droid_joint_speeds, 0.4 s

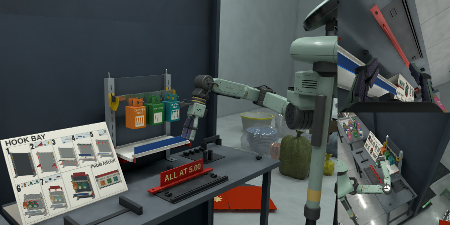R joints 40 91 -75 117 -78 83 20, 633 214 187, 1 36 -93, -85 50 18, 78. Torso joints 618. Base. Camera -335 1268 575, 71 -68 -19, -69 -72 0

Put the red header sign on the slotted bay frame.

[0.15, -0.50, -0.35, 0.28, -0.48, -0.44, -1.10, 0.35, 0.000, 0.000, 0.000, 0.000]
